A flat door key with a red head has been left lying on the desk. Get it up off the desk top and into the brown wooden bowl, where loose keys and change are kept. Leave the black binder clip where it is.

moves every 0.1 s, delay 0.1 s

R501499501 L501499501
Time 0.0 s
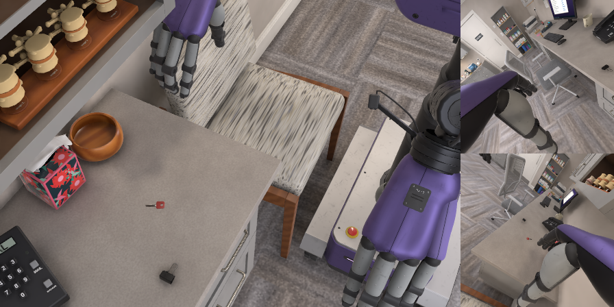C554 R477741500500600500453500412168t526482716i537682718m507683719r478684713l451681680e520585618 L566736363500600500547500588168t526519716i537318718m507317719r478316713l451319680e698686360

R500501502 L501501501e497512502
R501506502e484512490 L501506501e495527504
R501513502e483520492 L500514502e493541505
R500519502e482526491 L500521502e492549506
R500524501e479532493 L500525502e491551507
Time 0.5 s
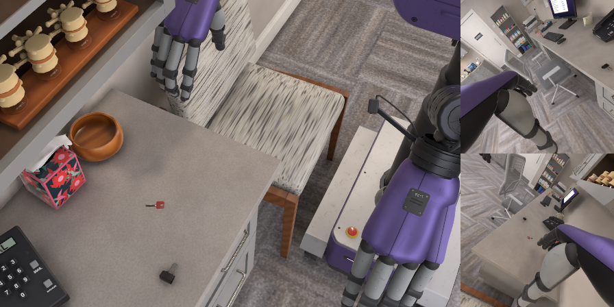C554 R477746500500600500453500412168t526481716i537682718m507683719r478684713l451681680e519589619 L566740363500600500547500588168t526519716i537318718m507317719r478316713l451319680e697695361

R501525501e478534494 L501526501e492549507
R501522502e482529491 L500523502e493542505
R500519502e485524488 L500520502e493537504
R501519502e485523486 L501519501e493536504
R501520501e484525488 L501520501e493536504
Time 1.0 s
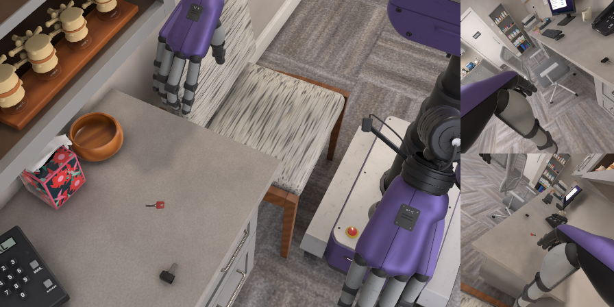C554 R477758500500600500453500412168t526481716i537682718m507683719r478684713l451681680e517604622 L566754363500600500547500588168t526519716i537318718m507317719r478316713l451319680e694719363

R500519501e486522486 L500519502e493534504
R500518501e486521485 L500519502e493534504
R500518501e486522487 L501519500e493534504
R501520502e484526489 L501521501e493536505
R500520502e485524489 L500519502e493535505
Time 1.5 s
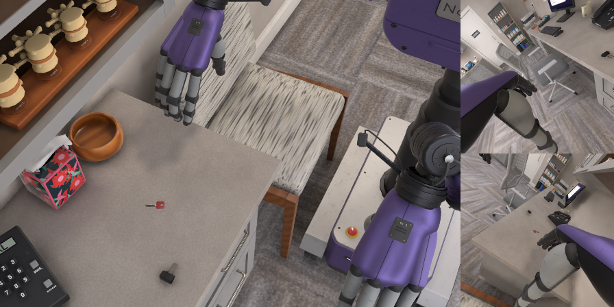C554 R477769500500600500453500412168t526481716i537682718m507683719r478684713l451681680e518615621 L566765363500600500546500589168t526519716i537318718m507317719r478316713l451319680e691737365

R500519502e486522487 L500517502e492534505
R501517501e487521487 L501517501e492534505
R501517501e487522488 L501518501e491536507
R500515502e490517485 L500515501e490535507
R500510502e494510482 L500509502e488531508
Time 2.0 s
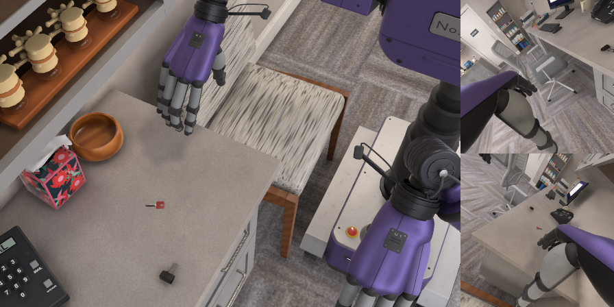C554 R477780500500600500453500412168t526481716i537682718m507683719r478684713l451681680e518626622 L566775363500600501547500588168t526519716i537318718m507317719r478316713l451319680e687756367

R501502501e492505485 L501502501e490521508
Re486503489 L501498501e495509506
hold
hold
hold
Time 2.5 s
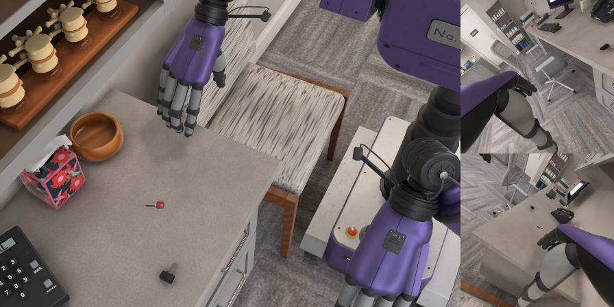C554 R477781500500600500453500412168t526481716i537682718m507683719r478684713l451681680e521627620 L566776363500600500547500588168t526519716i537318718m507317719r478316713l451319680e683764370

Rt501500500i500501500
Rt530515504i501512495m500506500r500501500
Rt583567493i504536482m500529495r499514496l498503498
Rt600618463i508561460m500553483r496538484l493511493
Rt558647429i508554459m501566467r494546477l486523482
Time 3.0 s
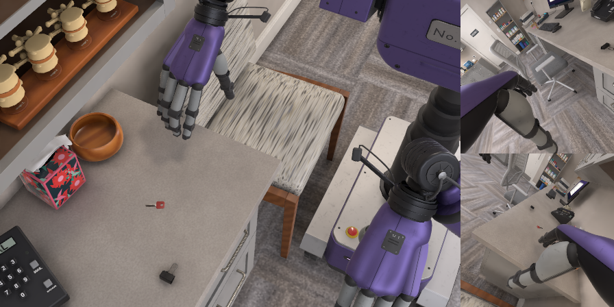C554 R477782500501600500453500412154t594526716i539706708m507705716r477694710l450681680e521628620 L566776363500600500547500588168t526519716i537318718m507317719r478316713l451319680e683764370

Rt485630424i505530473m501543474r494538476l483528476
Rt459577454i502510489m501521483r495529475l486526473
Rt476524488i501505494m500511489r498512489l494509491
Rt497497505i495487512m499494505r499501499l498504495
Rt496475518i484437541m498428537r501465524l501487511
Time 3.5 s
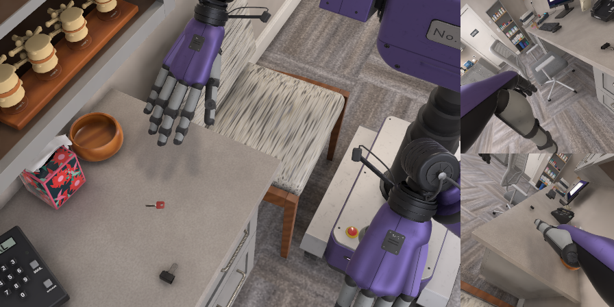C554 R477781500501600500453500412052t604677633i546745677m508766681r470748677l432710656e521628620 L566776363500600500547500588168t526519716i537318718m507317719r478316713l451319680e683764370

Rt480453521i484381544m500344515r507376526l509428528
Rt459434510i493377522m503340445r512337464l523373493
Rt444427489i501414499m505404417r510380416l525386439
Ri502460493r505459423l506445424
Rt481477492i500487497m501496485l507490458
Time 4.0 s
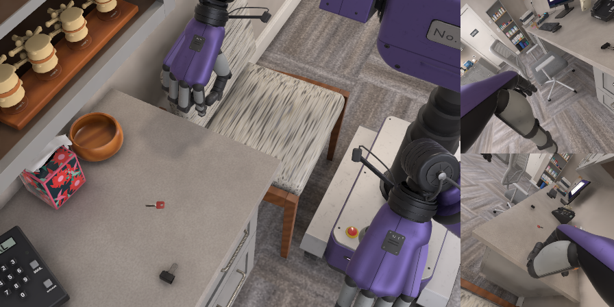C554 R477781500500600501453501412000t552591647i530594721m510577643r482570635l453569631e521627618 L566776363500600500547500588168t526519716i537318718m507317719r478316713l451319680e683764370

Rt496496497i500494498m500500491r501500490l505499490
Rt497497499i500496499r500500496l503501496
R500499501t497498499
R500499499499499500500
R500500495499498500500t499500499l500500499
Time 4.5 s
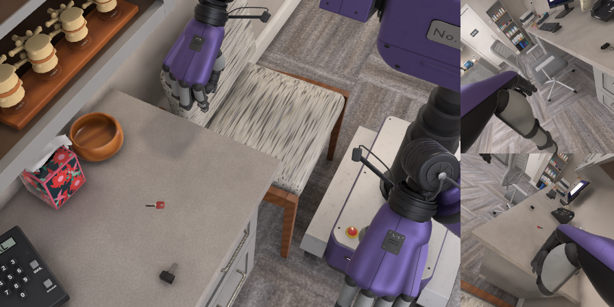C554 R477781500500600500453500412000t538578641i530584718m511576630r482570616l461568605e521628620 L566776363500600500547500588168t526519716i537318718m507317719r478316713l451319680e683764370

R500500492499497499500
R500500489498496499500e476503480
R500500486498496499500e473509484
R499501484497495499500e471511484
R498500480496494499500
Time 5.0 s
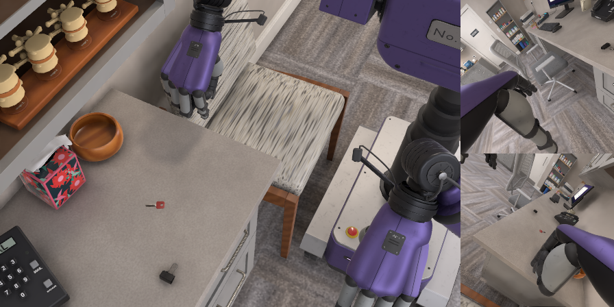C554 R477782493502600498459499409000t537578640i530584718m511576630r482570616l461568604e517626614 L566776363500600500547500588168t526519716i537318718m507317719r478316713l451319680e683765370

R498499477495494499500e469513483
R498498474494494500500e466521491
R495498474492494500500e466522490
R492496472492495500500e468519485
R492496469491495501500e466522486
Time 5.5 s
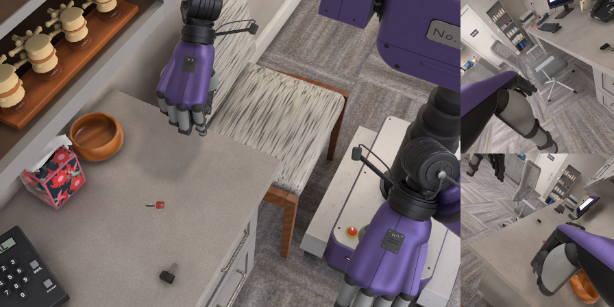C554 R476783478505599490471492405000t537578640i530584718m511576630r482570616l461568604e508627602 L566776363500600500547500588168t526519716i537318718m507317719r478316713l451319680e683765370

R489496469491495502500e465526489
R487495467489495502500e464529489
R484494466489497502500e470518476
R486494467489498502500e472517474
R482493470488499504500e475513470
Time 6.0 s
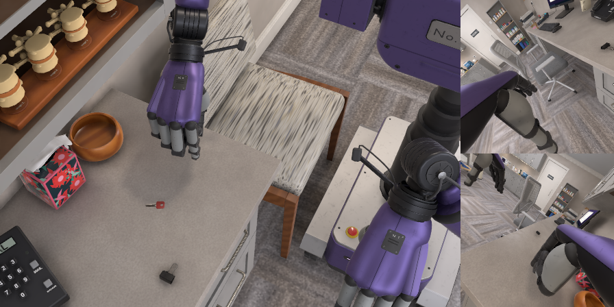C554 R471783458504597477479479405000t537578640i530584718m511576630r482570616l461568604e495635595 L566776363500600500546500589168t526519716i537318718m507317719r478316713l451319680e683765370

R481495473489499504500e476513469
R481496474489500504500e477514469
R481497476490501504500e478515471
R480498480491502505500e480514472
R482497482492502505500e481515475
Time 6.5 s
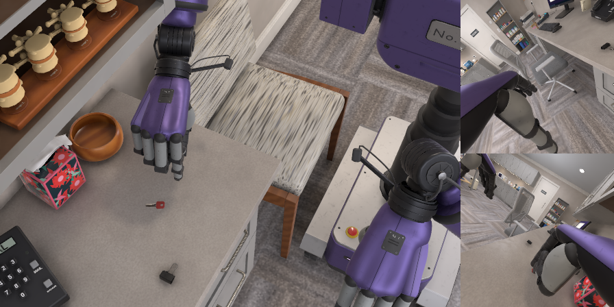C554 R461781441499593462483463409000t537578640i530584718m511576630r482570616l461568604e486641586 L566776363500600500547500588168t526519716i537318718m507317719r478316713l451319680e683765370

R483497485493503505500e483514476
R484498488493503504500e484513478
R486498491494502504500e485513479
R489498493496502503500e487512482
R492499495497502502500e489510483
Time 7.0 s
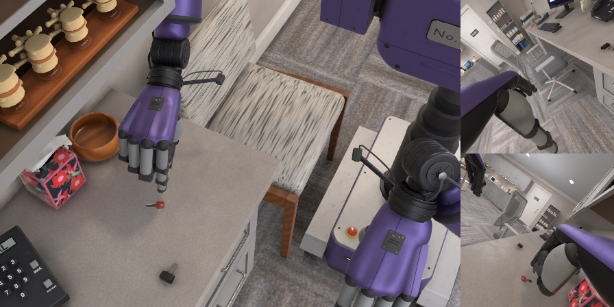C554 R452780432492588453483452414000t537578640i530584718m511576630r482570616l461568604e481646581 L566776363500600500547500588168t526519716i537318718m507317719r478316713l451319680e683765370

R495499498498501502500
hold
hold
hold
hold
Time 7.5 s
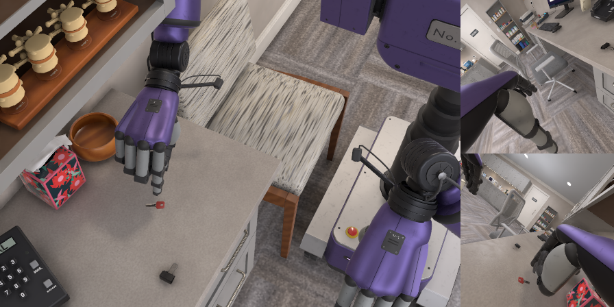C554 R450780431490587451482450415000t537578640i530584718m511576630r482570616l461568604e480647579 L566776363500600500547500588168t526519716i537318718m507317719r478316713l451319680e683765370

hold
hold
hold
R501497502
hold
hold
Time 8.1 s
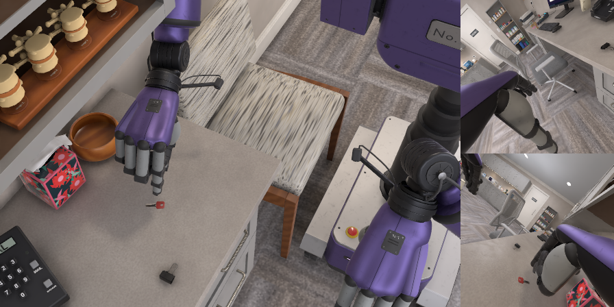C554 R450780431490587451482450415000t537578640i530584718m511576630r482570616l461568604e480647579 L566776363500600500547500588168t526519716i537318718m507317719r478316713l451319680e683765370

hold
R501500502
R501504506
R502509509499500500500
R502516509
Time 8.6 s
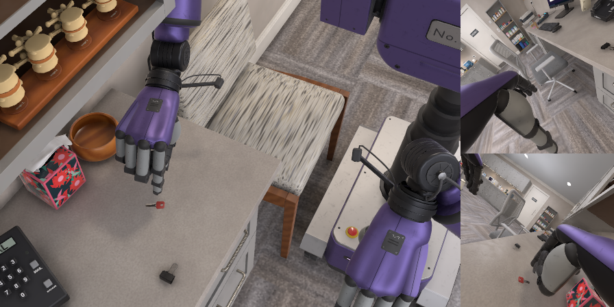C554 R450781432490587452482451415000t537578640i530584718m511576630r482570616l461568604e480647579 L566776363500600500547500588168t526519716i537318718m507317719r478316713l451319680e683764370

R502521508
R502522505
R501520504
R500516503
R501513503
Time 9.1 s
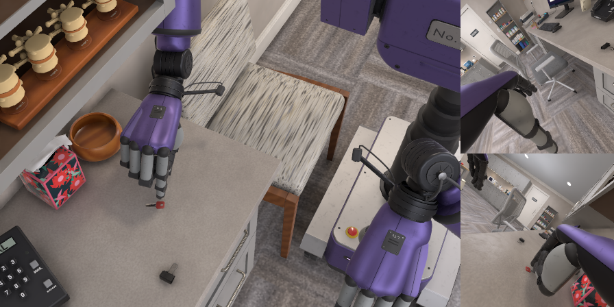C554 R451792435490586451482450415000t537578640i530584718m511576630r482570616l461568604e475655579 L566776363500600500547500588168t526519716i537318718m507317719r478316713l451319680e683765370

R501509502
R501505502
R500501501
hold
hold
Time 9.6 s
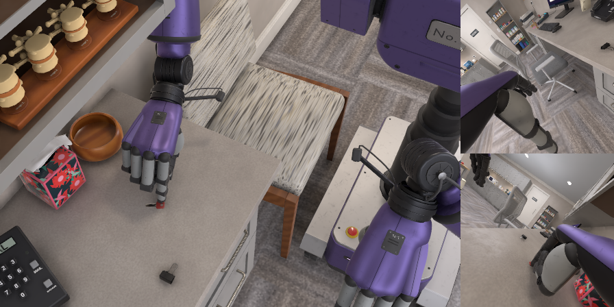C554 R451797435490586451482450415000t537578640i530584718m511576630r482570616l461568604e473658578 L566776363500600500547500588168t526519716i537318718m507317719r478316713l451319680e683765370

hold
R501500502e494505487
R501501502e494506487
hold
hold
